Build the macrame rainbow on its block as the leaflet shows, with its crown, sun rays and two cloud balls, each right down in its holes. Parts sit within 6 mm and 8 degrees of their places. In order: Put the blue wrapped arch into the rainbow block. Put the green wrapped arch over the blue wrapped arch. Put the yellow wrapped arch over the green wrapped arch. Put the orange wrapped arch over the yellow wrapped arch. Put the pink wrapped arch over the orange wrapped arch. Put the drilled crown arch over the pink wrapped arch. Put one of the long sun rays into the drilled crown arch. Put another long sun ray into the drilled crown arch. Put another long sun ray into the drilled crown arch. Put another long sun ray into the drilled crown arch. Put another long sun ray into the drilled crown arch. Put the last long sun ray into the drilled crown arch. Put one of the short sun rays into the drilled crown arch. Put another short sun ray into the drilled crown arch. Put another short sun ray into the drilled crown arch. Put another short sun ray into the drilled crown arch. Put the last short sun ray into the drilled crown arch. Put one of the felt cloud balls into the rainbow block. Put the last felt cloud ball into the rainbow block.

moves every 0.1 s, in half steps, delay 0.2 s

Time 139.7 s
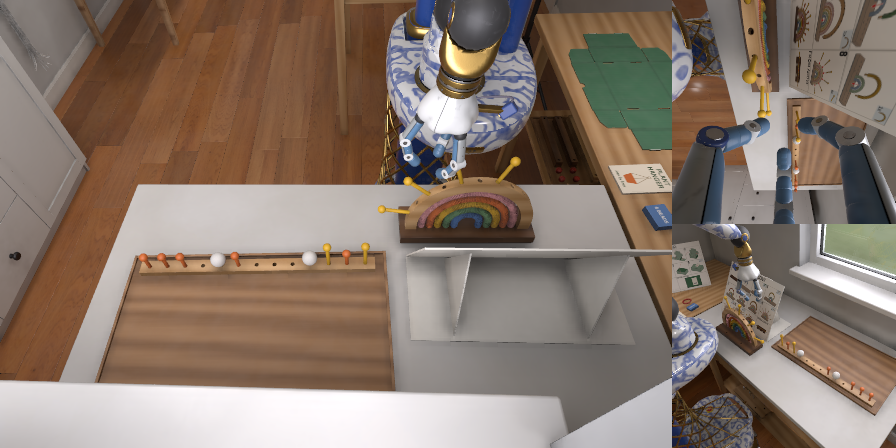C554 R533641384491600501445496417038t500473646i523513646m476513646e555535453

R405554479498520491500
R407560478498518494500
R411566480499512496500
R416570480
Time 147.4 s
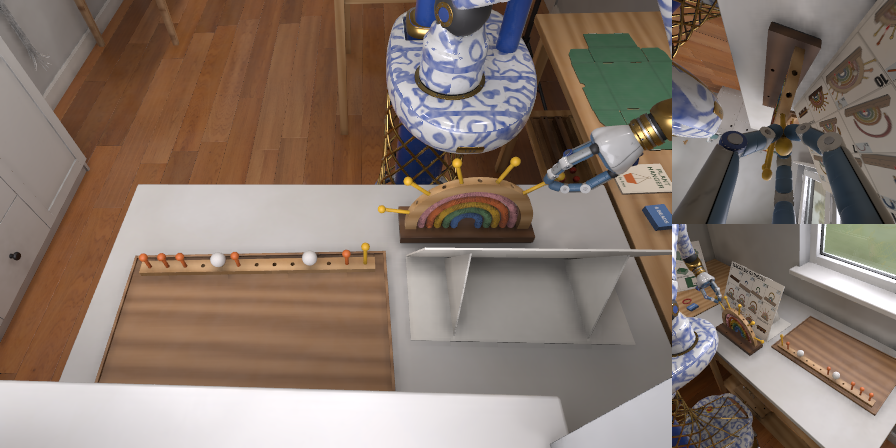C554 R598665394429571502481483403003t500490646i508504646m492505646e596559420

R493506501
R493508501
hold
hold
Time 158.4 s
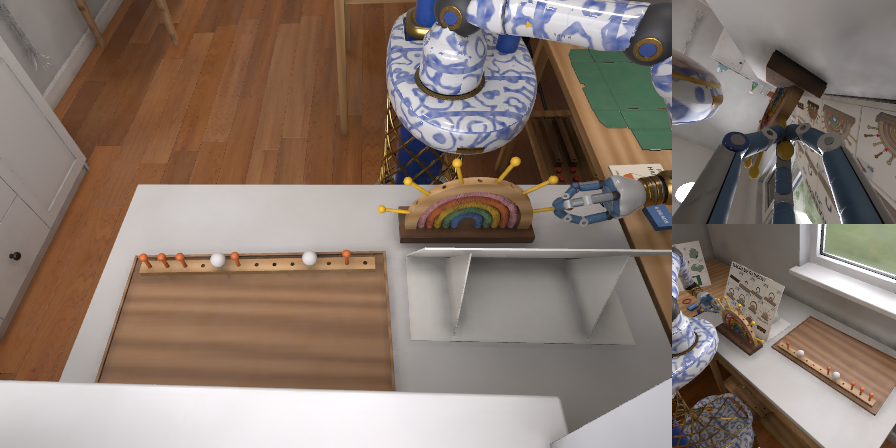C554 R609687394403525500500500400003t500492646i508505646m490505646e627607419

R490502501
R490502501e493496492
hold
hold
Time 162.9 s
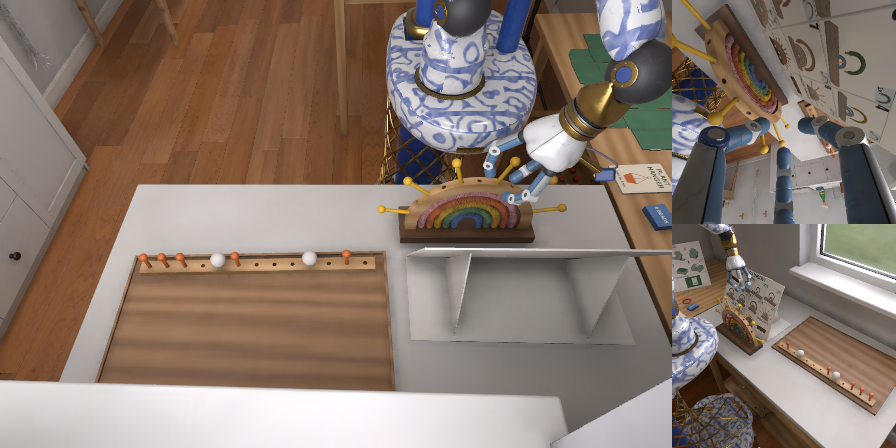C554 R563645375465593515417477449038t500473647i523513647m476513647e573543433

R398520493490534482500
R400526494490534485500
R401530496491534487500
R402536497492536488500
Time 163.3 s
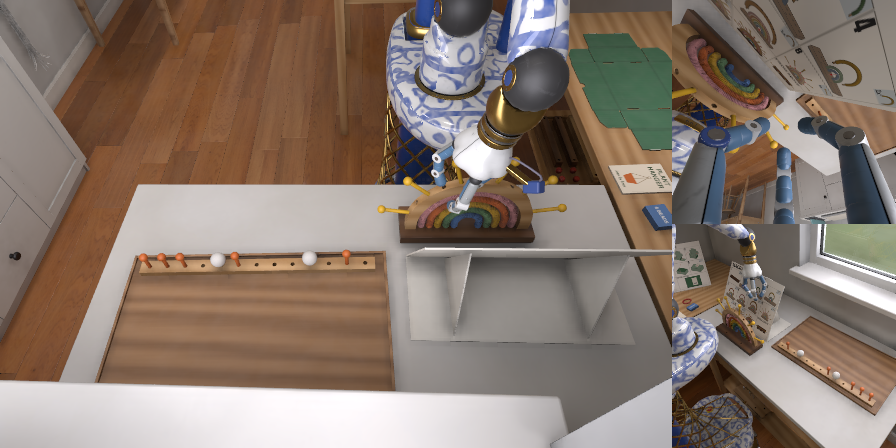C554 R542649374482597514405487473038t500473647i523513647m476513647e563542432

R406542499491536489500
R411548501491536492500
R415552500491538492500e447526469
R419558501490538495500
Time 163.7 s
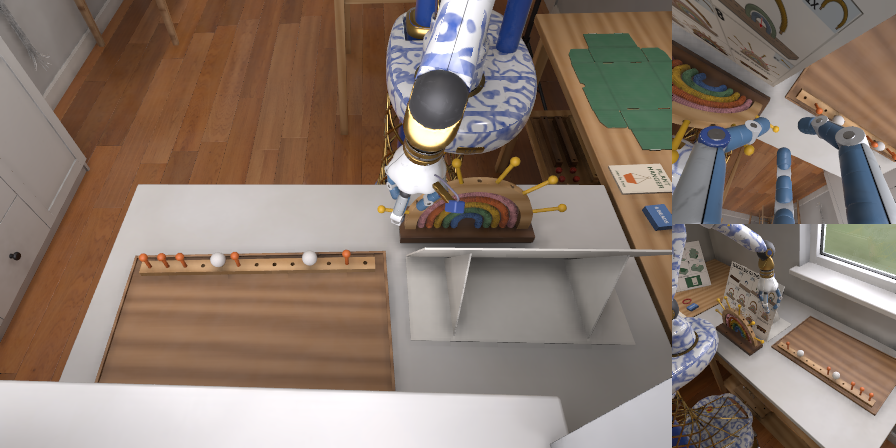C554 R520658373495599511400495503038t500473647i523513647m476513647e552546425

R425562502492538497500
R433568502490538498500
R442572503490536501500
R456572504491532502500
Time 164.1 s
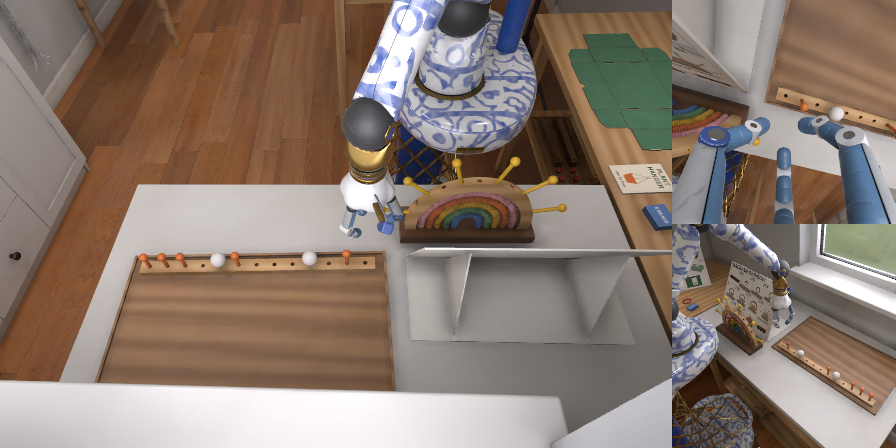C554 R506670374501600507404499528038t500473647i523513647m476513647e543552419

R473568502493528504500
R487554501494518502500
R497538500497508503500
R500518500
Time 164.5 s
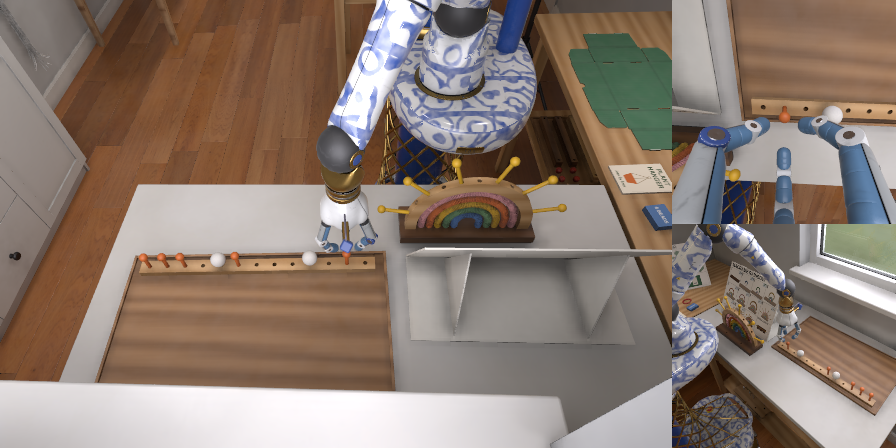C554 R498685374501600501413500549038t500473647i523513647m476513647e535560413

R500506500498500501500
hold
hold
R503514500t500504500i498499500m503498500
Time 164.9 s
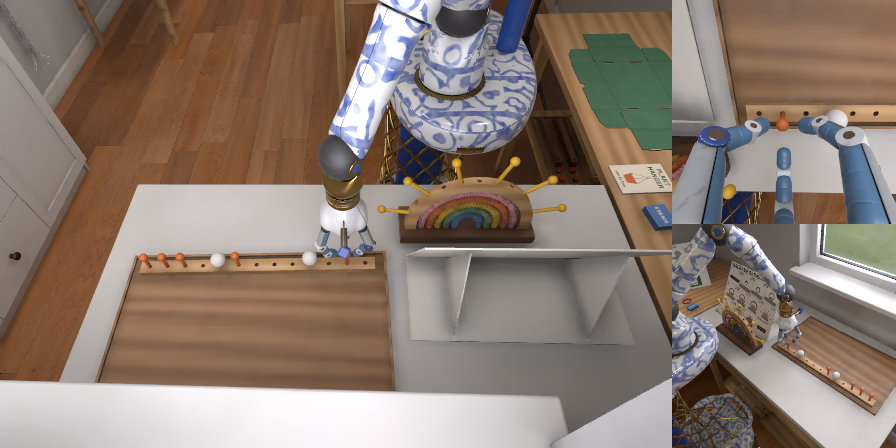C554 R497688374500600500414500551038t500473647i523513647m476513647e534562411

R503532500t500506500i496498500m505497500
R503540500t500506500i496498500m505497500
R502540499t500506500i496497500m505497500
R502532499t500506500i496497500m505497500
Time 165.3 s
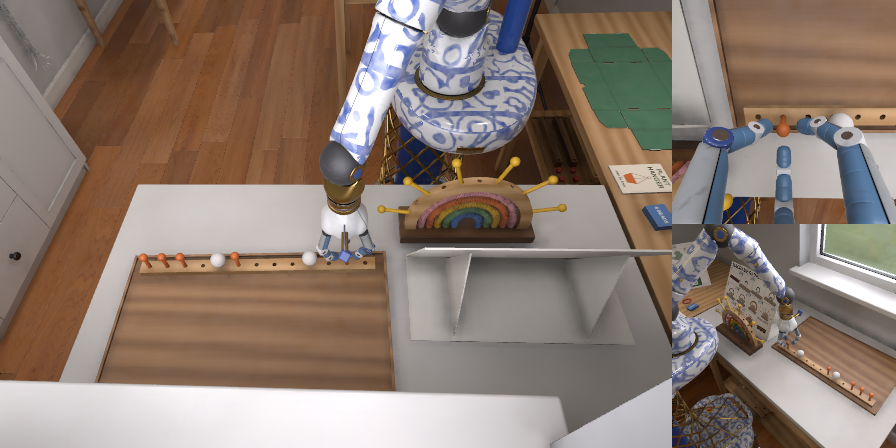C554 R498693374500600500414500551031t500478647i521512647m480512647e533564409

R500522500t500506500i496497500m505497500
R500510500t500506500i495498500m505497500
Rt500506500i495498500m505497500
Rt500506500i495498500m506497500
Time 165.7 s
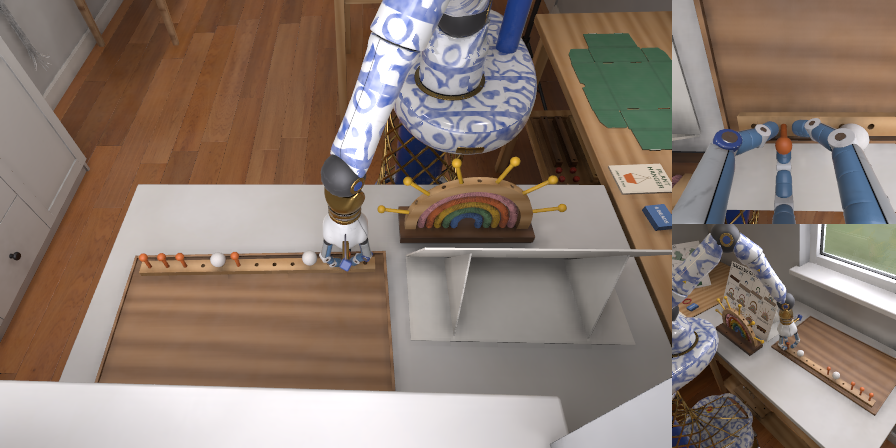C554 R498699374500600500414500551018t500485647i516509647m485508647e531569406

Rt500506500i495497500m506497500
Rt500506500i495497500m506497500
Rt500501499i495497500m502499499
Rt500504497i496497497m506497496
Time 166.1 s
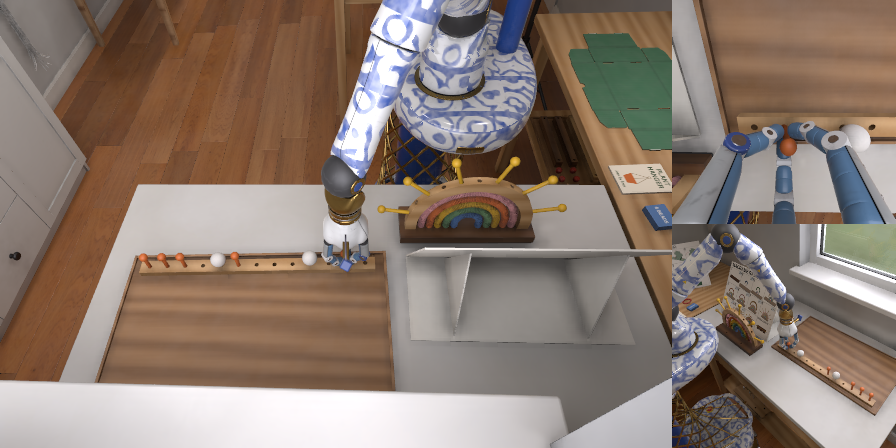C554 R498699374500600500414500551005t500492648i511507647m491505648e531569406

Rt500508495i492495494m510494493
R500488500t500507497i493496495m509495495
R501470502m508496496
R503444503
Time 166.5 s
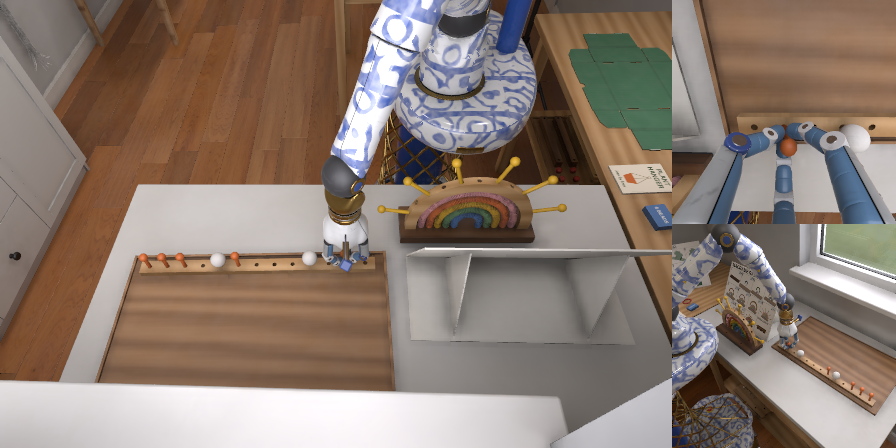C554 R498699374500600500414500551003t500493647i510506647m492504647e531569406

R508422501500498503500
R528410502501490507500
R548406501502482511500t500507496i491495495m510495494
R571412502505480514500m511494494
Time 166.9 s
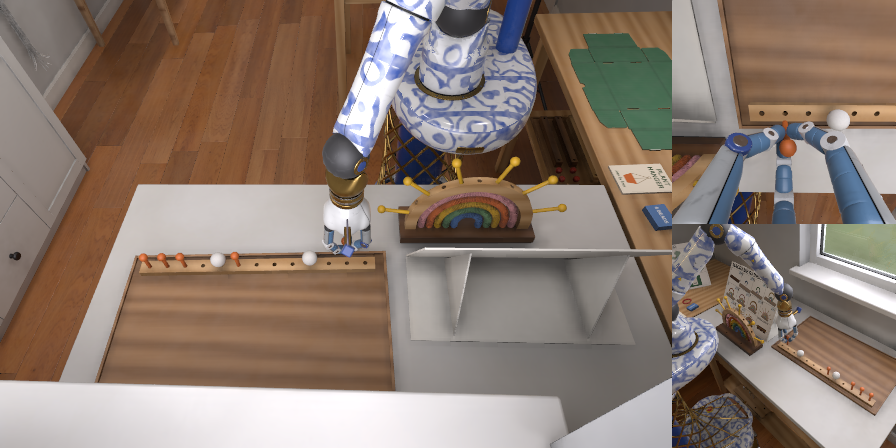C554 R499686374498600499413499549003t500493647i510506647m492505647e535562411

R585422503504480517500i490494494
R596432504506480519500t500507496
R602442504506480519500
R606452506507480520500
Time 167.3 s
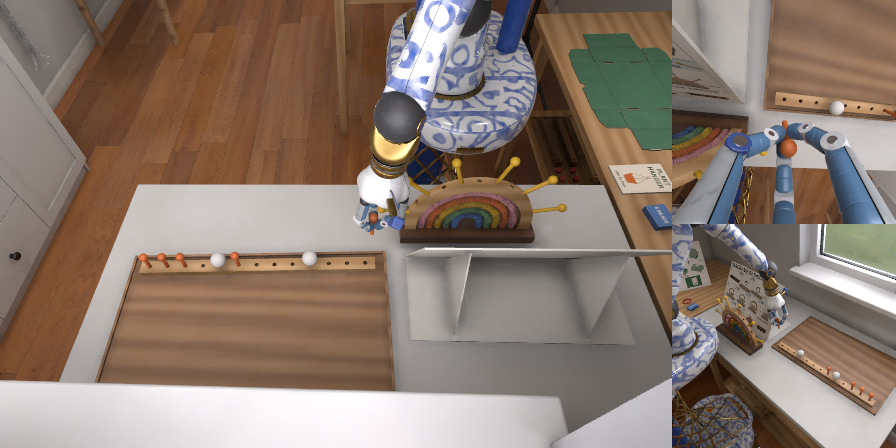C554 R514668375487599500408488536002t500493646i510506646m492504647e552549421

R609458506509482519500e558480545
R612462506510482521500
R613468508510482521500
R614474509508482522500
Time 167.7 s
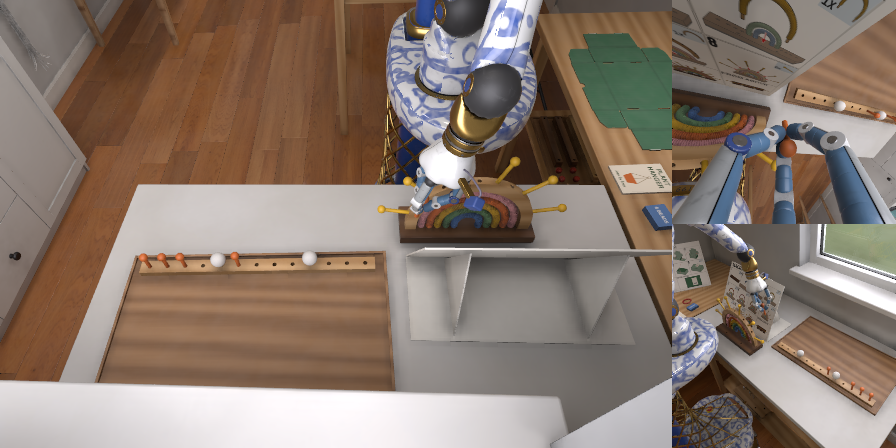C554 R536657376473596501406473522002t500493646i510506646m492504647e567542432

R615480511510482523500
R614484512511482522500
R617488512513482521500
R615494514514482522500
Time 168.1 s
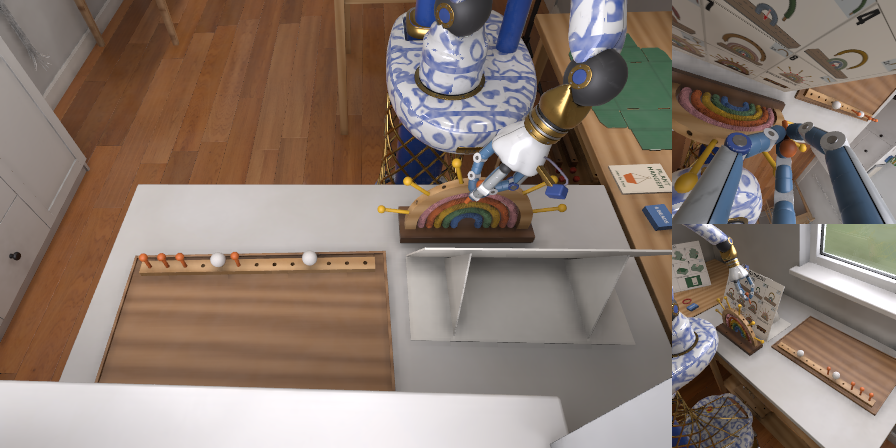C554 R560652378457590503410457507002t500493646i510506646m492504647e578542438

R615500516514482525500
R615506519514482525500
R613510521515482524500
R612518522517484522500
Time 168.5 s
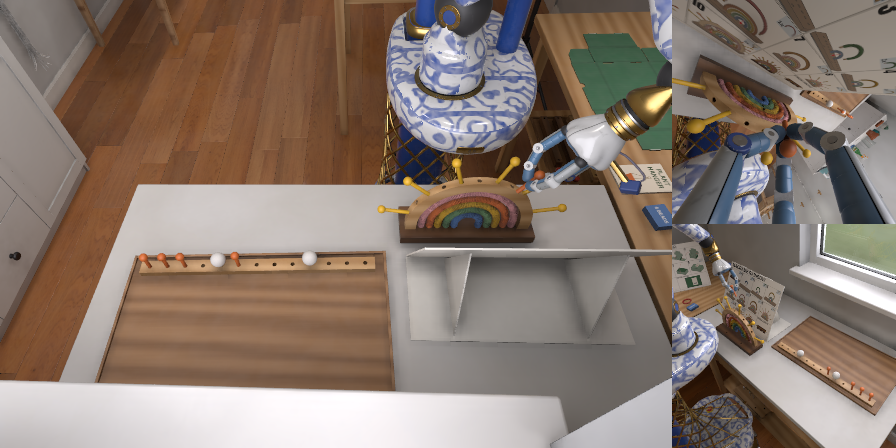C554 R584650381441581504419442491002t500493646i510506646m492504647e592547437

R607528526518484524500
R596544531518482524500
R577556534517482522500m512495493
R540566531514486519500
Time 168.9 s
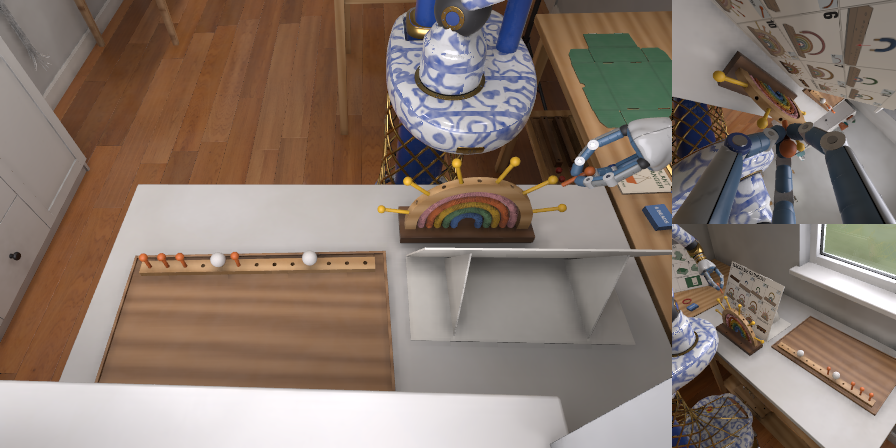C554 R607654386427569505433431473002t500493646i510506646m492504647e610560434

R505570527516486518500
R470566521516486518500t500506497i491495495m510496495
R451558514514486517500
R453540507509492511500
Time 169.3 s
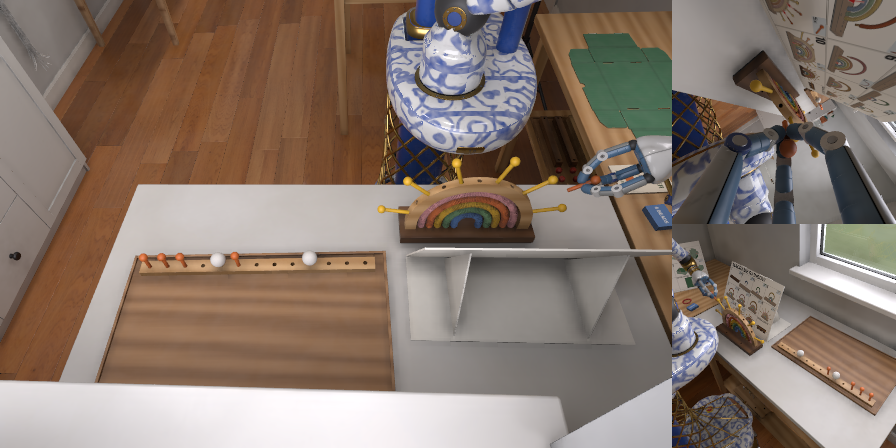C554 R613668392417556503448426458002t500493646i510506646m492504647e623575433

R466524503505496503500t500507497i490494494m512495494
R483510502503498500500
Rt500505498i493496496m509497495
hold
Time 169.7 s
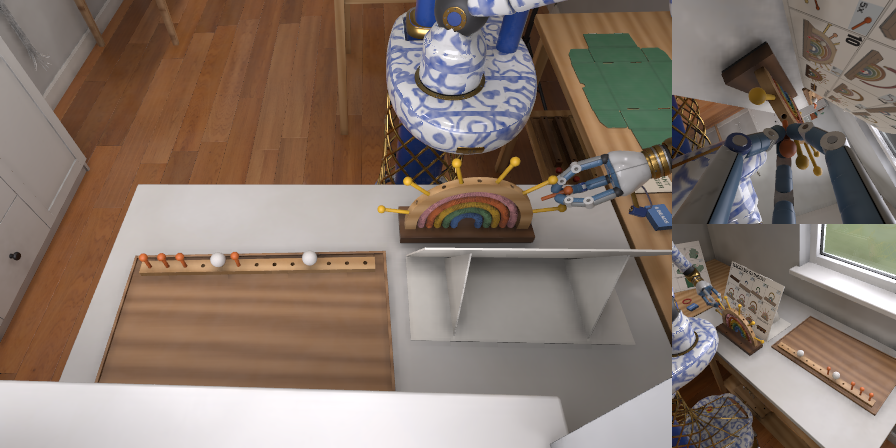C554 R604675394414550502456425450002t500493647i510506646m492504647e625581431

hold
hold
R496502501500500503500
R493504504500500506500
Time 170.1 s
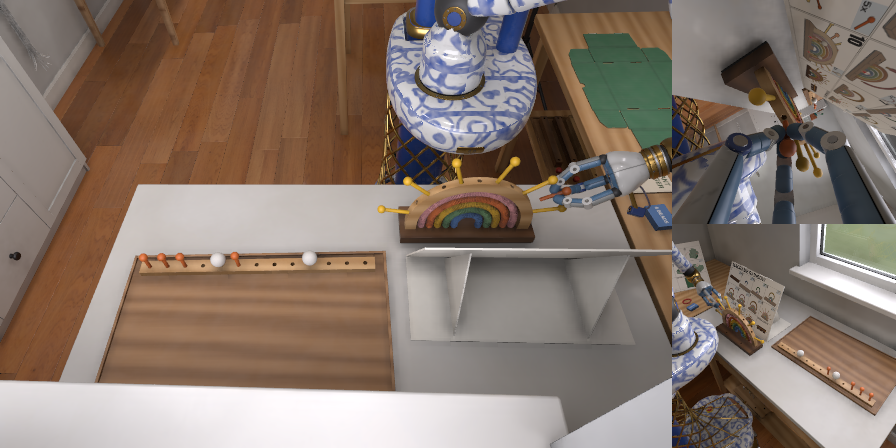C554 R604675394414550502456426450003t500493647i510506647m492505647e625580431

R491504505
R491506502
R490506501
R489506499
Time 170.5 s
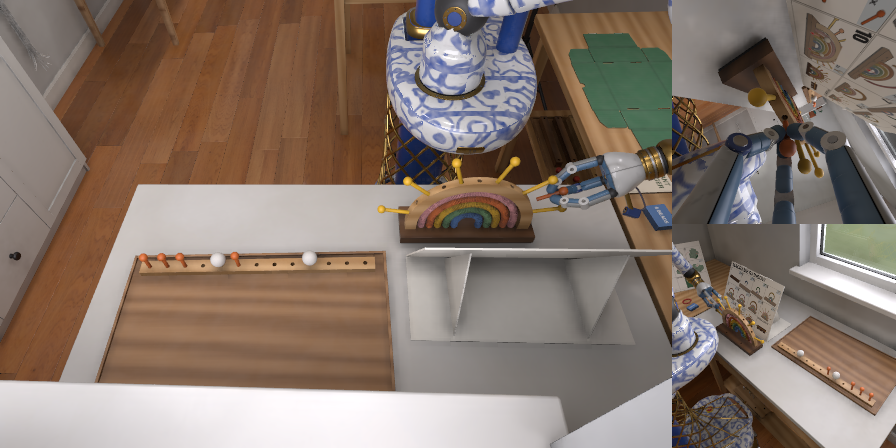C554 R603676394412548502457424450003t500493647i510506647m492505647e626581431

R490504501
R490504501
R490504501
R490506501
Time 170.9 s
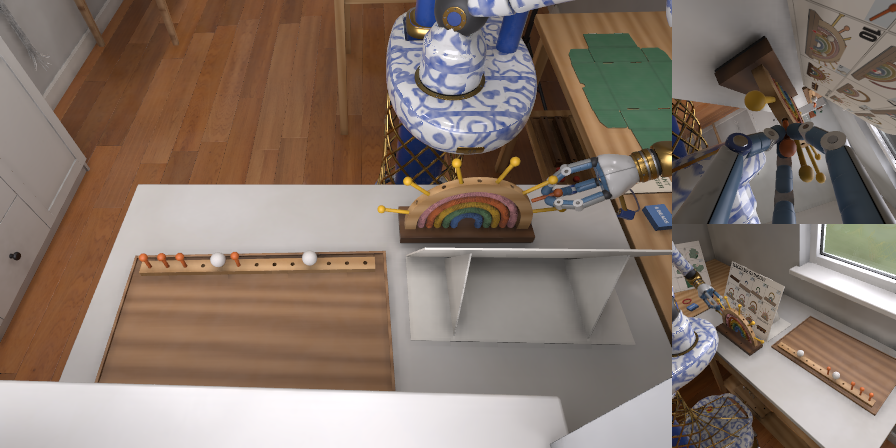C554 R601677394412548502457424450003t500493647i510506647m492505647e625582431

R490506501
R490506501
R489504499
R489504499498500501500
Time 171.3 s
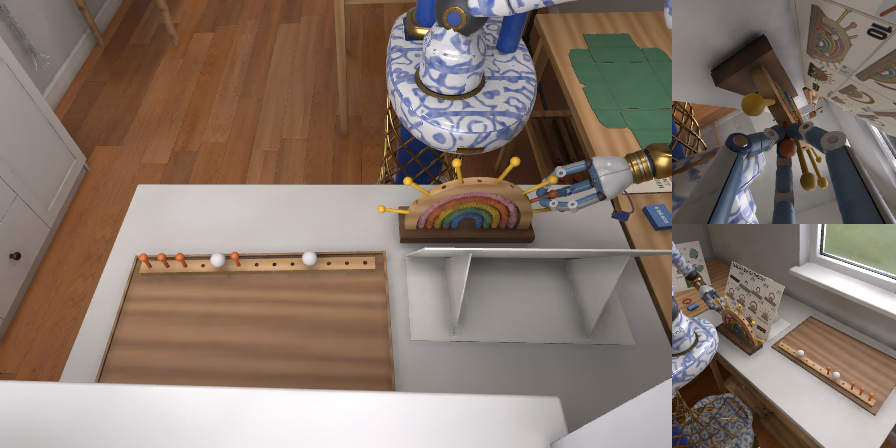C554 R598679394412548502457424450003t500493647i510506647m492505647e625582431

R490504501
R490506501
R500498500i490495495
R504496499i491496495m508497496
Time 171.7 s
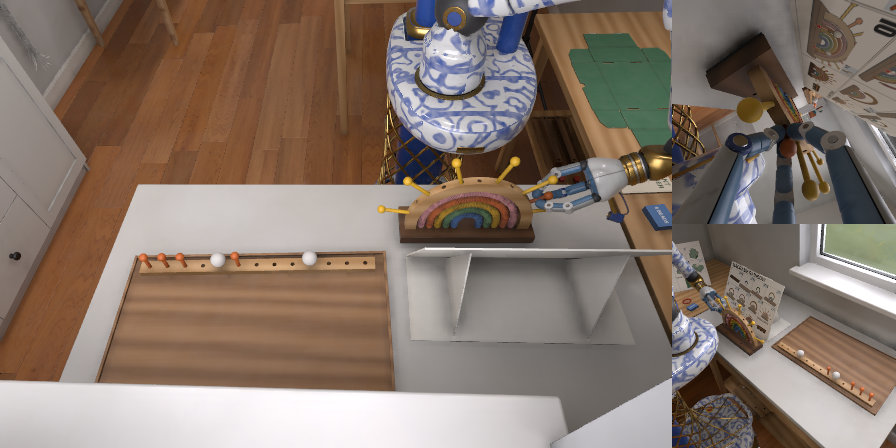C554 R597680395412548502458424451003t500493647i511506646m492505647e625582430

hold
hold
hold
hold
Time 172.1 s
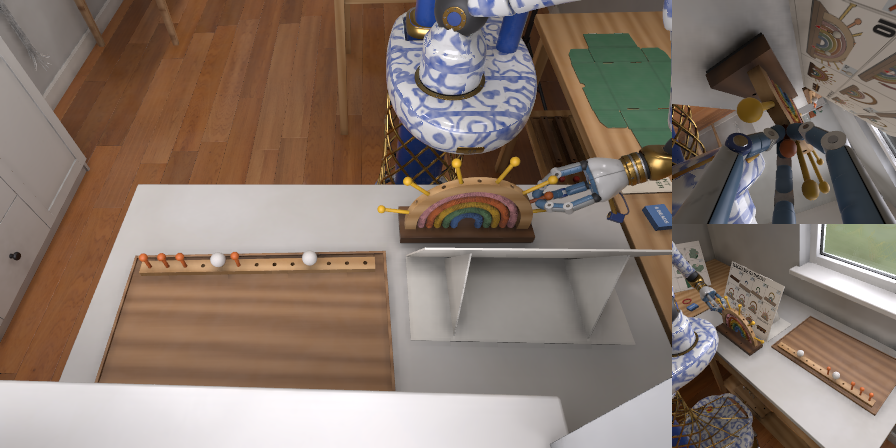C554 R597680394412548502458424451003t500493647i510506646m492505647e625582430

hold
R498500501
R496502501
R494502500
R494502500
hold
Rt500506497
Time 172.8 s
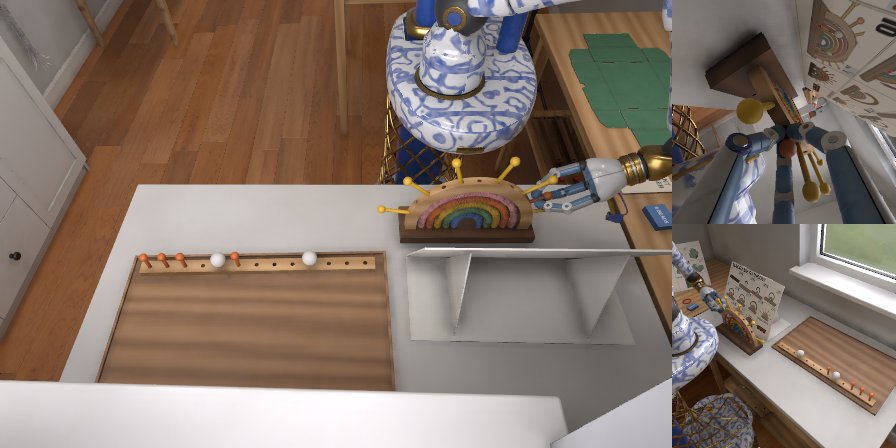C554 R596680394412548501458424451003t500493647i510506646m492505647e625582430

Ri490495495m510496495
Rt500507496i489494494
Rt500505497i492496496m507497496
R497500500503498500500t500501499i498499499m502499499
Rt500499500i501500500m499500500
Rt500499500i501501500m499501500
Rt500498500i501501500m498501500
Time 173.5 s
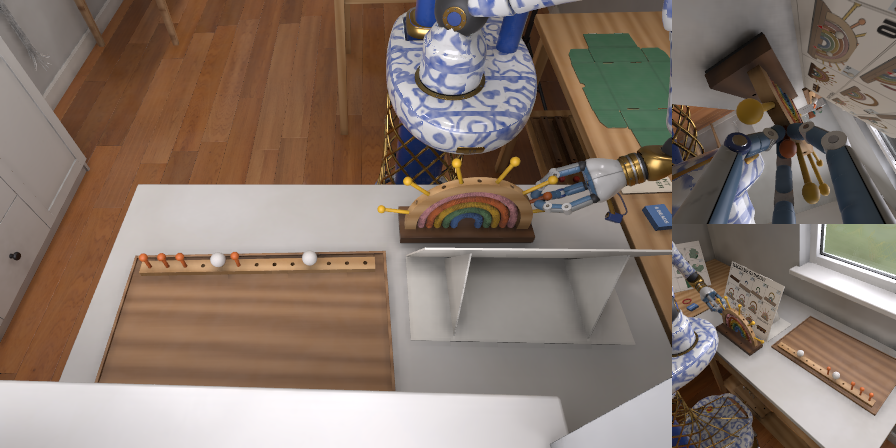C554 R596680394412548501458424449004t500492647i511507646m492505647e625582430

Rt500498500i502501500m498502500
Rt500491500i505503500m495503500
Rt500487500i510506500m491506500
Rt500485500i513507500m488507500
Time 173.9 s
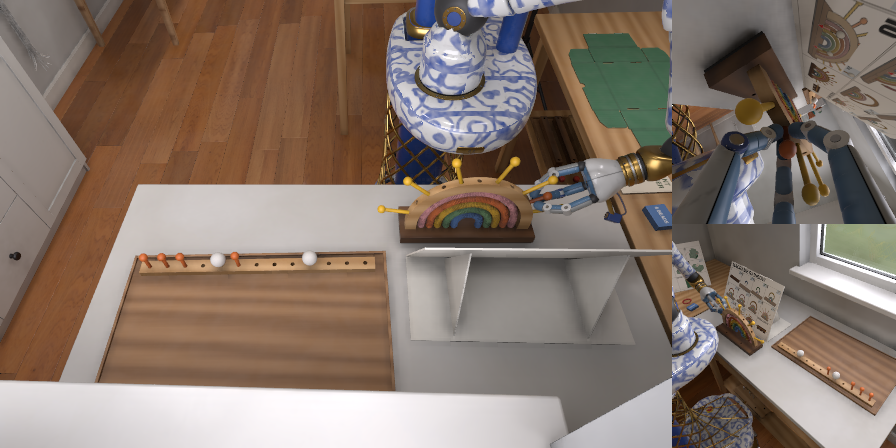C554 R596680394412548501458424449009t500490647i513508646m490506647e625582430

R503498500i509505500
R508494501i504502500
R516490500i499500500
R526484499
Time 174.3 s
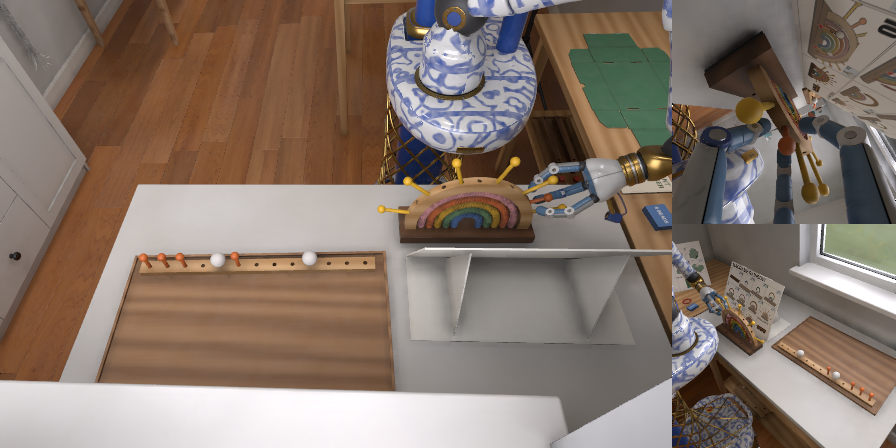C554 R596680394412547501458424449037t500474647i525514646m478513647e625582430

R546472497499502498500
R559456494495508497500
R548438485489514494500
R526422472486520491500
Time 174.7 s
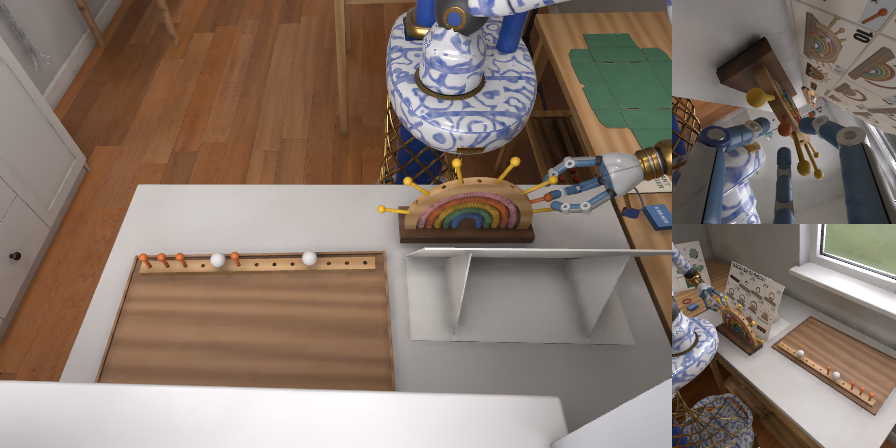C554 R604675394413549502457424451038t500473647i523514646m477513647e626581432

R493412461484524488500
R465410454482526489500
R439418455482528489500
R422428456482528489500
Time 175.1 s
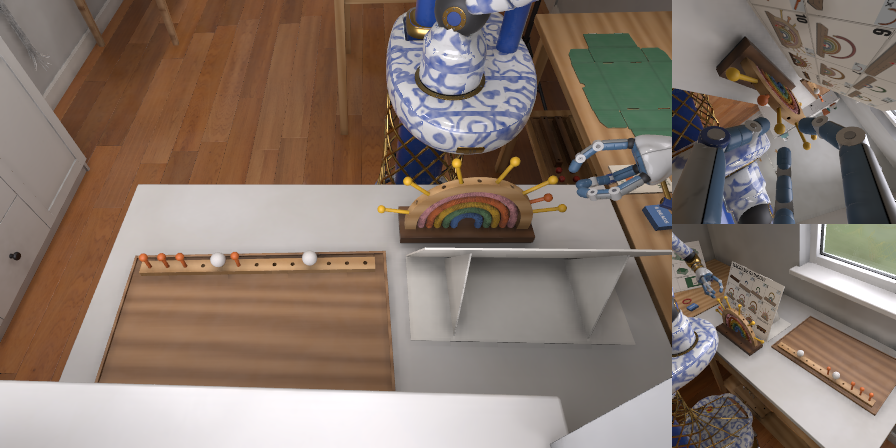C554 R607659388418556509445424466038t500473647i523514646m477513647e621574432

R409440460482528489500
R402450463484530488500
R397460467484530488500
R394468470482530489500
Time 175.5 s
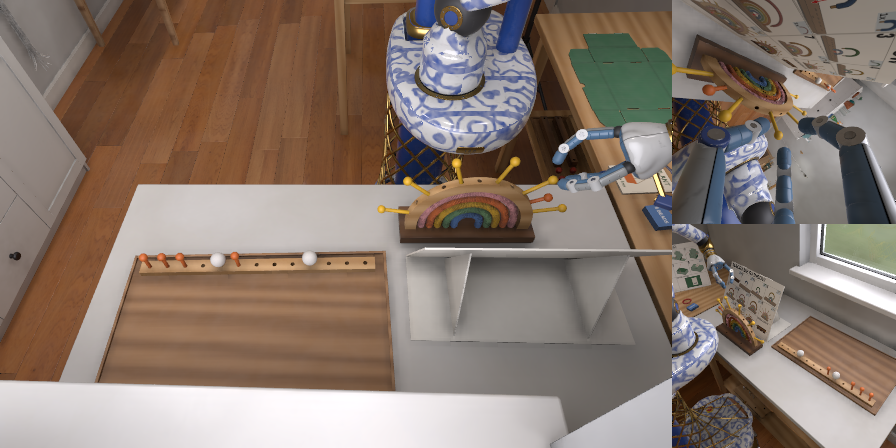C554 R591645379426565518433426489038t500473647i523514646m477513647e608561430

R391474475484530490500
R389480480485530489500
R388488481485530489500
R386492482484530490500
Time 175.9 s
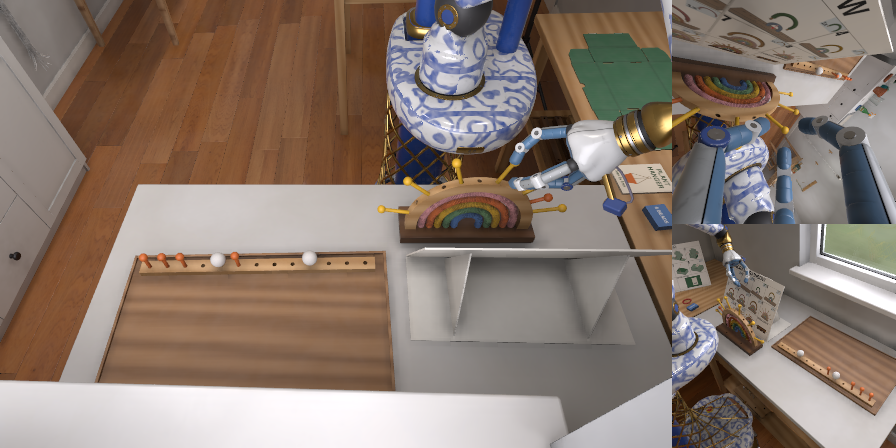C554 R568639374437573525427433514038t500473647i523514646m477513647e596554428

R386498485484530490500
R385502489484532490500
R384508492484532490500
R386512493484532490500
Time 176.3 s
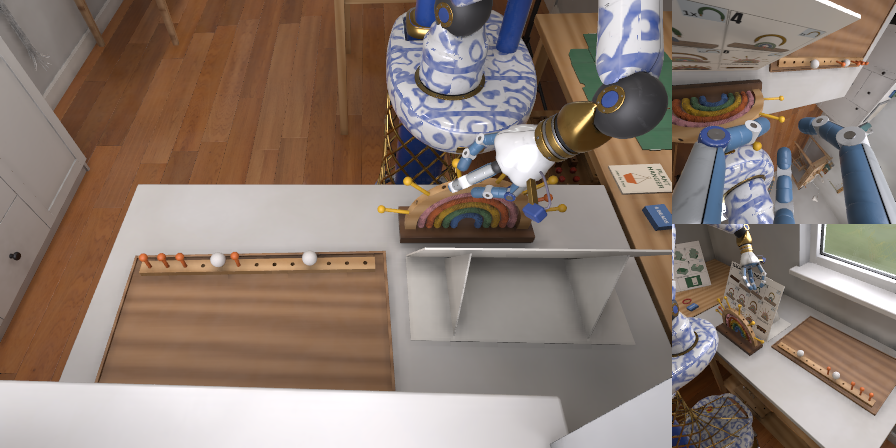C554 R545638370450581530428442538038t500473647i523514646m477513647e584550425

R387514495484532490500
R387518495484532490500
R387522498485532492500
R388526499485534492500
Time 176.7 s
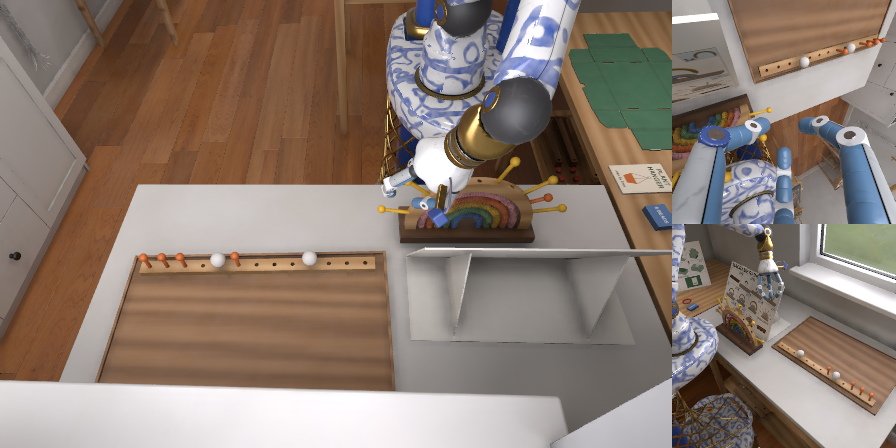C554 R521641369463588531436452561038t500473647i523514646m477513647e573551419

R389528501483534493500
R391532502483534493500
R393536505483534493500
R393538505483534493500
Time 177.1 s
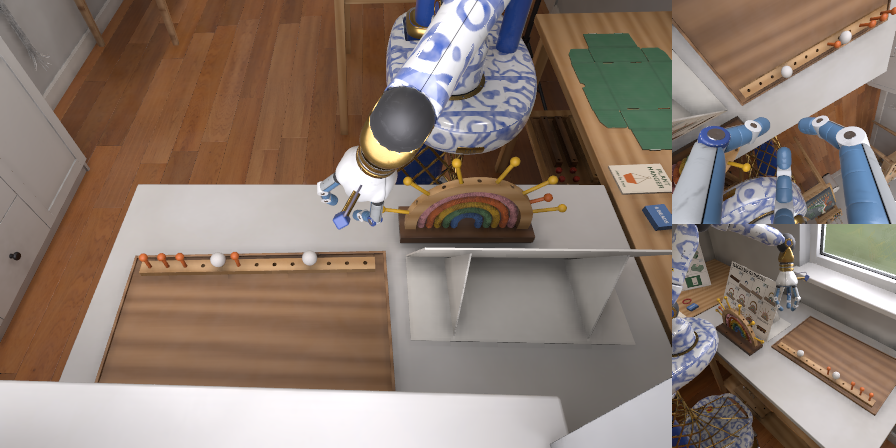C554 R497647369477593529452463579038t500473647i523514646m477513647e560556411

R396542506482534494500
R397544507482534494500
R402548509483534496500
R404552509483534496500
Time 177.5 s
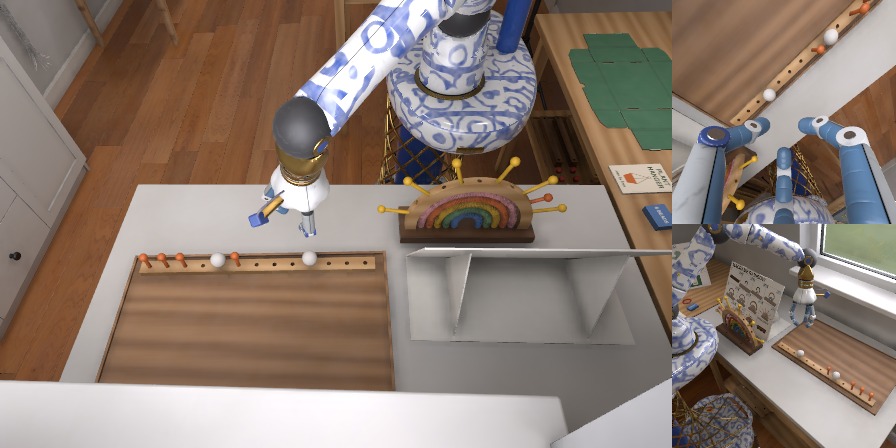C554 R475656370488597523473475593038t500473647i523514646m477513647e543565405

R407556509482534497500
R410560509482536497500
R417564511482536497500
R426568509482534497500
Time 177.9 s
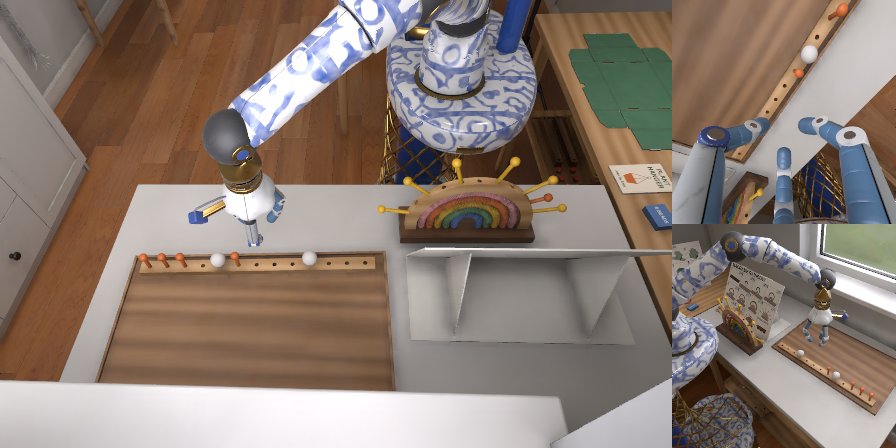C554 R455667372496599514497486599038t500473647i523514646m477513647e525576404

R440570507483530499500
R460568506486526499500
R480552501490516501500
R494534500496508501500
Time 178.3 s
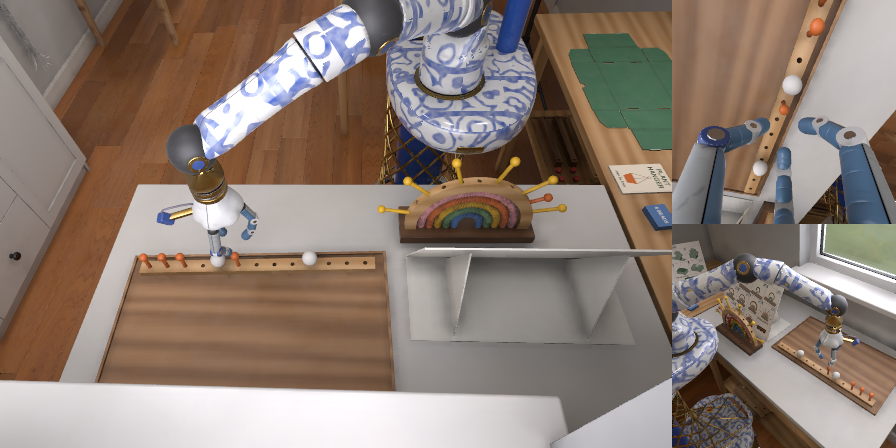C554 R440682374500600503521497598038t500473647i523514646m477513647e509589407

R500516497
R502506499
R502500499
hold
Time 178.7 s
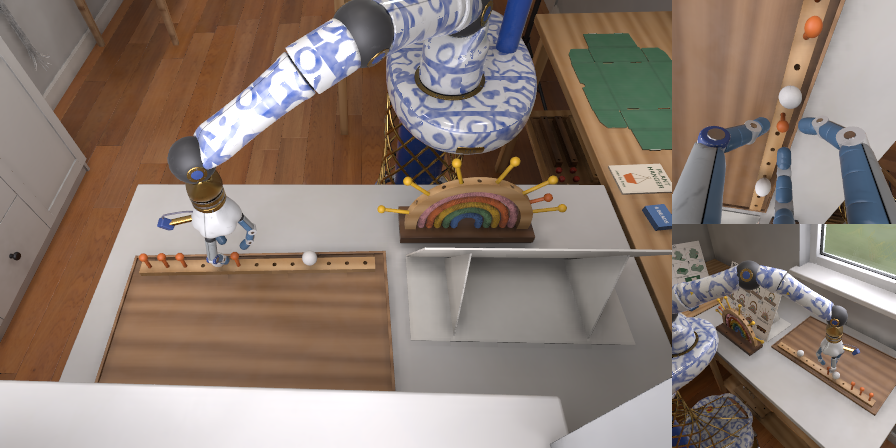C554 R438688374500600500527500596038t500473647i523514646m477513647e506594407

hold
R500502500t500501500m501499500
R503516500t500506500i496498500m505497500
R506532500
R506540500t500506500i496497500m505497500
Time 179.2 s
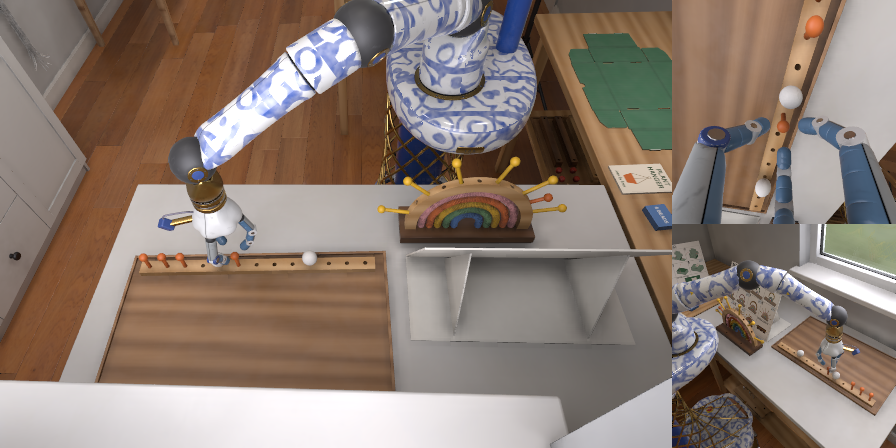C554 R439688374500600500526500596037t500474647i523514646m477513647e506594407

R503542500t500506500i496497500m505497500
R500534500t500505500i496497500m505497500
R500524500t500506500i496498500m505497500
R500510500t500506500i496498500m505497500
